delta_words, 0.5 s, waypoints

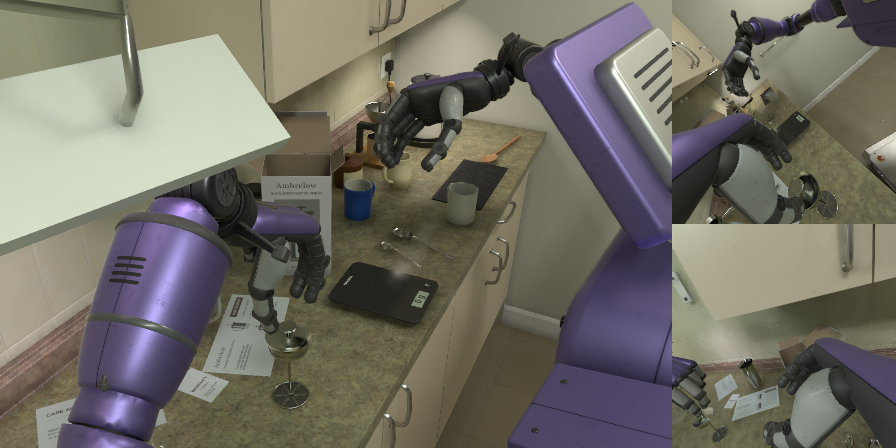R 155 545 1231, -39 62 -68, -87 0 50, 73, tips 26 32 218, 37 131 219, 7 131 219, -22 132 213, -48 136 191. L -77 659 862, 0 100 6, -52 5 -85, 71, tips 27 -33 217, 42 -130 219, 11 -130 219, -17 -71 115, -37 -68 104. Camera 875, 0 50 86, 100 -1 0

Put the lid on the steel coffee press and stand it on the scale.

R right 1 up 1 open 1t500500500i500500500m500499500r500500500l500500500 L left 1 down 12 close 4t499500500i499500500m500499500r500500500l500500500
